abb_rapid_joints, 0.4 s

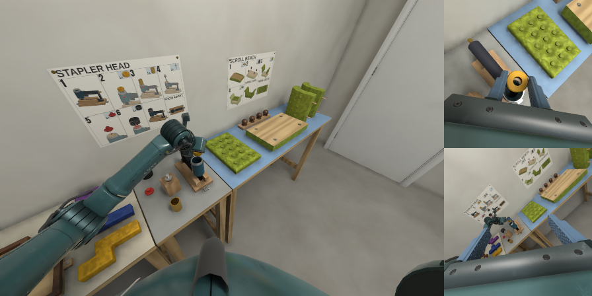R joints 140 131 -53 138 -44 89 31, 172 -354 515, 88 37 -30, 23 -88 -41, 110. L joints 48 19 -46 97 -152 85 33, 583 73 195, 59 -16 -79, -27 -96 -1, 39. Torso joints 473. Base. Head -3 40. Camera 114 -4 591, 77 -4 -64, -5 -100 0
T_ROB_R: MoveAbsJ [140.1,131.4,-52.8,137.8,-44.3,88.7,30.7], vmax, fine, tool0;
T_ROB_R: g_MoveTo 110.0;
T_ROB_L: MoveAbsJ [47.9,18.9,-45.8,97.3,-152.4,84.8,32.6], vmax, fine, tool0;
T_ROB_L: g_MoveTo 38.5;
Set_torso [473.0];
Set_base [0.0,0.0,0.0];
Set_head [-3.0,40.0];

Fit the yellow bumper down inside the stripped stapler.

T_ROB_L: MoveAbsJ [45.9,20.4,-46.0,100.1,-153.0,84.8,33.5], vmax, fine, tool0;
T_ROB_L: g_MoveTo 29.0;
